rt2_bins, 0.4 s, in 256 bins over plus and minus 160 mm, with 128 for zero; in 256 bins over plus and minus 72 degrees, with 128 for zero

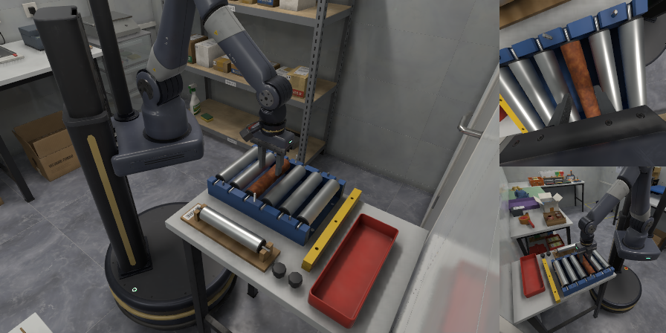R 286 -347 872, 0 -1 -100, -51 86 -1, 44. Base. Camera -48 -989 1430, 31 73 -61, 93 -38 1

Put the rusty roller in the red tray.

0 128 129 105 128 128 128 153 128 128 128
